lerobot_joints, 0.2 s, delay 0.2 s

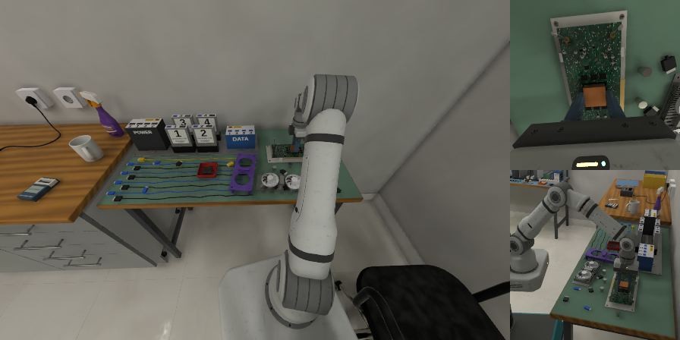R joints 23 36 85 0 59 -101, 615 -231 49, 0 0 -100, -98 21 0, 39. Torso joints 408. Camera 2 131 590, 67 -17 -72, -24 -97 0
{"j1.pos": 22.6, "j2.pos": 35.8, "j3.pos": 85.3, "j4.pos": 0.1, "j5.pos": 58.9, "j6.pos": -100.7, "grip.pos": 36, "t1.pos": 408.4}

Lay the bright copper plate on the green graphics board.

{"j1.pos": 22.6, "j2.pos": 35.9, "j3.pos": 85.5, "j4.pos": 0.1, "j5.pos": 58.5, "j6.pos": -100.6, "grip.pos": 27, "t1.pos": 408.4}
